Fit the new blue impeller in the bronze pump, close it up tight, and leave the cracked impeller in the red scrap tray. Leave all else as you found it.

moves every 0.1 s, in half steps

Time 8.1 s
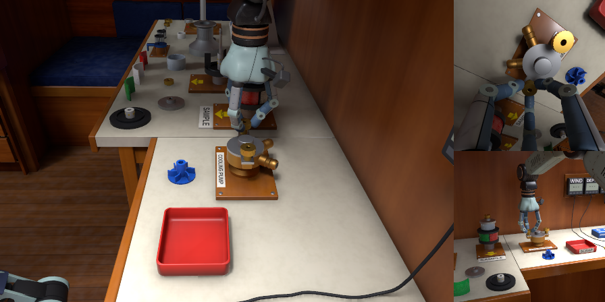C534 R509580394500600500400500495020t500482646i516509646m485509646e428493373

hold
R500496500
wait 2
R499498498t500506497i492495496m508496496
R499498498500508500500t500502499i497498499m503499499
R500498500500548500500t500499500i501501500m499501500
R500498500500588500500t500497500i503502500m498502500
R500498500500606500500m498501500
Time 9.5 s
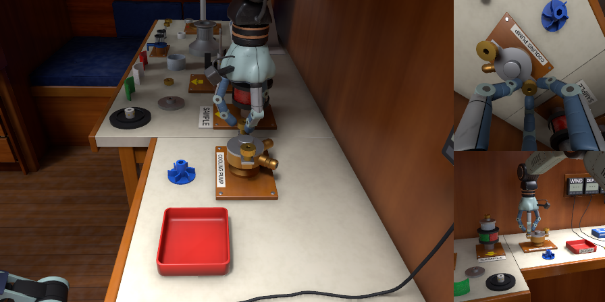C534 R509579394500600501478500597029t500478646i520511646m481511646e428492372

R500500500500610500500
R500500500500608500500t500499500
R500500500498610501500
R500500500498610501500
R500500500500608500500
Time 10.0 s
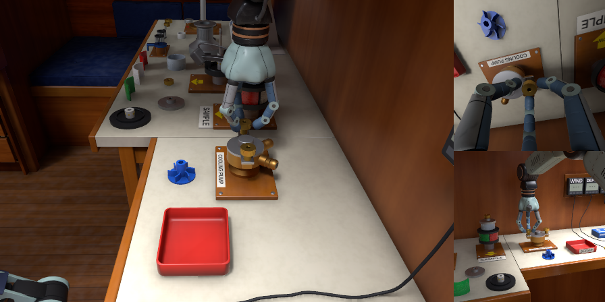C534 R509580394500600500574500567030t500476647i520511646m480512647e428493373

R500500500499608498500
R500500500499610498500
R500500500500612500500
R500500500500610500500
R500500500500610500500
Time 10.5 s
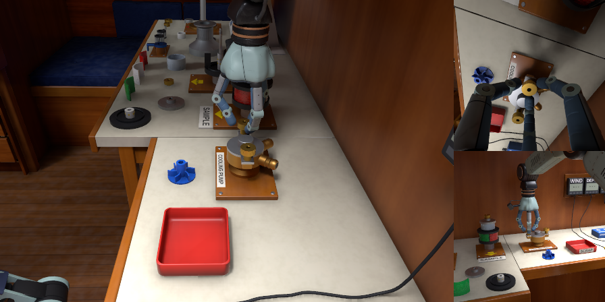C534 R509580394500600500596500471031t500476647i520511646m480512647e428493373

R500500500500610500500
R500500500499610498500
R500500500499608498500
R500498500500610500500
R500500500500610500500
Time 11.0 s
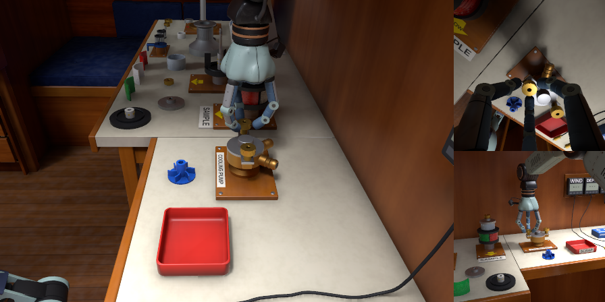C534 R509579394500600500522500402031t500476647i520511646m480512647e428493373

R500500500499608498500
R500500500499610498500
R500500500500610500500
R500500500500610500500
R500500500500602500500
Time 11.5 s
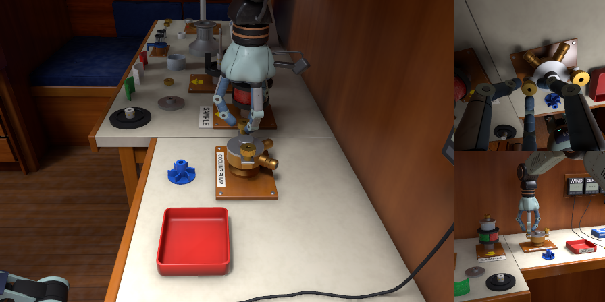C534 R509579394500600500427500432031t500476647i520511646m480512647e428493373

R500500500500564500500
hold
hold
R500500500499500498500
hold
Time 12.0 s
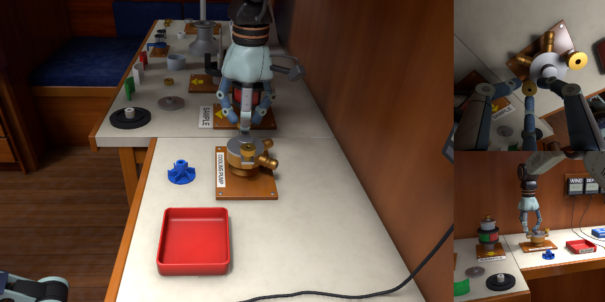C534 R509579394500600500411500455031t500476647i520511646m480512647e428492373

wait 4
R500502500
hold
hold
hold
Rt500505500i496498500m504497500
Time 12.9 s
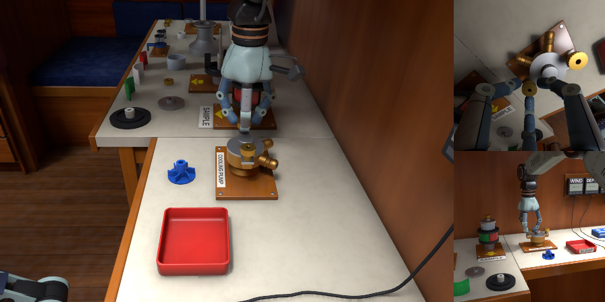C534 R509580394501600500411501455030t500477647i520511646m480512647e428492373

R498500501501498502500
Rt500505500i496498500m504497500
R500500500500496500500t500505500i496498500m504497500
R500500500500488500500t500501500i499500500m501500500
R498500501500476500500t500505497i493496496m507496496
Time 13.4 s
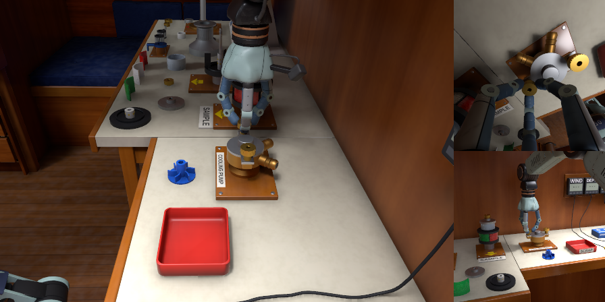C534 R509580394500600500414500448022t500481647i517510647m483509647e428493373

R498502501500442500500t500510495i487492493m513493493
R500500500500410500500t500514493i484490490m517491490
R500500500500396500500t500513494i485490491m516492491
R500500500500392500500
R498498501501392502500
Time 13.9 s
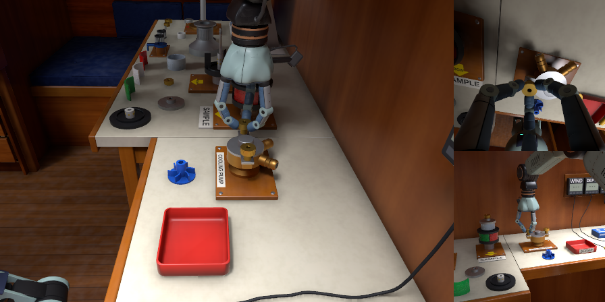C534 R509580394500600500476500403020t500482646i516509646m485508646e428492373

R500498500501394502500
R500498500500394500500
R498498501502392499500
R500498500501392502500
R500498500500392500500
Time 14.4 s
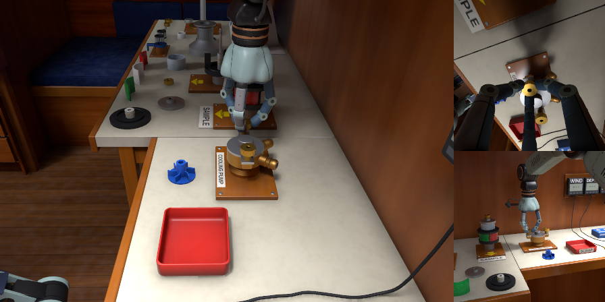C534 R509580394500600500577500437019t500482646i516509646m485509646e428493373

R498498501500392500500
R498498501500394500500
R501498502501392502500
R498498501501392502500
R498498501500392500500
